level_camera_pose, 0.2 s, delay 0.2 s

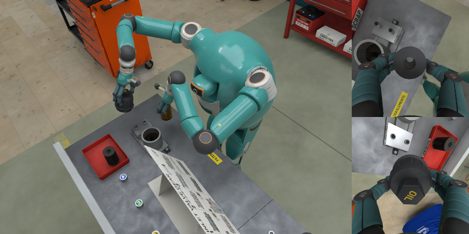R -358 991 1000, -26 94 -21, -49 -32 -81, 71, tips 0 -45 145, 12 43 146, -12 43 146. L -170 1048 974, -33 92 20, 51 0 86, 49, tips 0 33 145, 12 -33 146, -12 -33 146. Base. Camera 1202, -9 75 65, 99 11 0
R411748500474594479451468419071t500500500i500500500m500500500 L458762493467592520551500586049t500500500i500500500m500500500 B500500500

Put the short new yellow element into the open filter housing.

R411748500474594479451468419056t500533492i500474495m500474495 L449751482462592508520500598034t500474492i500521495m500522495
